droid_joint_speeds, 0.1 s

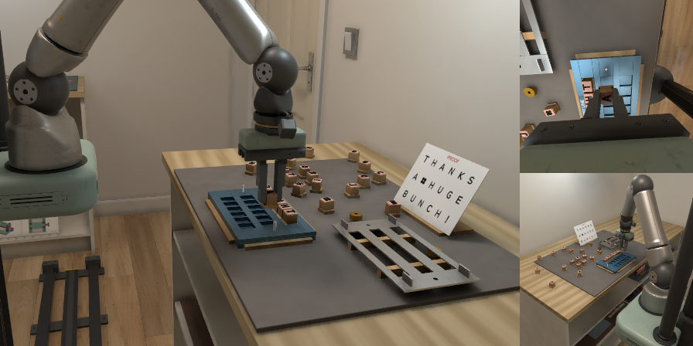R joints 24 33 -19 104 14 46 38, 437 -319 80, 0 0 -100, -100 -2 0, 19. Torso joints 522. Base. Camera 140 -1156 411, 30 90 -31, 95 -30 3

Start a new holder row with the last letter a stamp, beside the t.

[0.04, 0.09, 0.01, 0.02, 0.05, -0.10, 0.00, 1.00, 0.000, 0.000, 0.000, 0.00]
